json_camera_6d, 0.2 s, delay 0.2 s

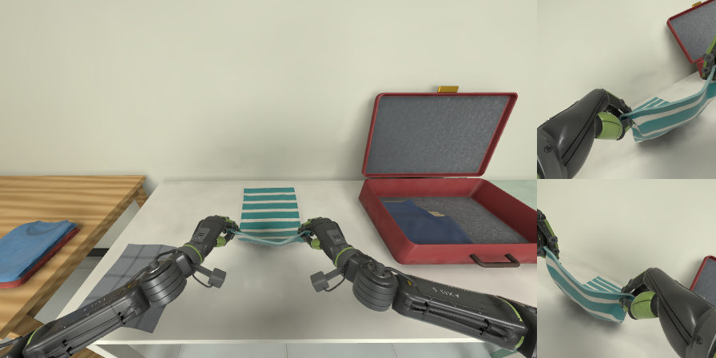R 105 165 556, -35 33 88, -11 -94 31, 0, tips 18 47 122, 24 57 126, 3 51 124, -13 48 122, -28 50 109. L -108 161 564, 35 32 88, -11 95 -30, 0, tips 20 -49 121, 25 -59 127, 4 -51 123, -13 -50 122, -28 -51 109. Base. Head 0 35. Camera 641, 0 -81 -58
{"right": {"position": [0.105, 0.165, 0.556], "rotation": [-0.931, -0.009, -0.364, -0.112, -0.944, 0.312], "gripper": 0.000, "thumb": [0.018, 0.047, 0.122], "index": [0.024, 0.057, 0.126], "middle": [0.003, 0.051, 0.124], "ring": [-0.013, 0.048, 0.122], "little": [-0.028, 0.050, 0.109]}, "left": {"position": [-0.108, 0.161, 0.564], "rotation": [0.932, -0.008, -0.362, -0.110, 0.946, -0.304], "gripper": 0.000, "thumb": [0.020, -0.049, 0.121], "index": [0.025, -0.059, 0.127], "middle": [0.004, -0.051, 0.123], "ring": [-0.013, -0.050, 0.122], "little": [-0.028, -0.051, 0.109]}, "base": [0.000, 0.000, 0.000], "head": [0.001, 0.619]}

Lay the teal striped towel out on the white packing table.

{"right": {"position": [0.105, 0.165, 0.556], "rotation": [-0.932, -0.010, -0.363, -0.111, -0.944, 0.312], "gripper": 0.000, "thumb": [0.020, 0.074, 0.107], "index": [0.019, 0.035, 0.116], "middle": [0.005, 0.045, 0.120], "ring": [-0.013, 0.049, 0.122], "little": [-0.028, 0.050, 0.109]}, "left": {"position": [-0.108, 0.161, 0.565], "rotation": [0.933, -0.008, -0.361, -0.110, 0.946, -0.304], "gripper": 0.000, "thumb": [0.020, -0.074, 0.107], "index": [0.020, -0.036, 0.117], "middle": [0.005, -0.047, 0.121], "ring": [-0.013, -0.050, 0.122], "little": [-0.028, -0.051, 0.109]}, "base": [-0.088, -0.001, 0.002], "head": [0.003, 0.620]}
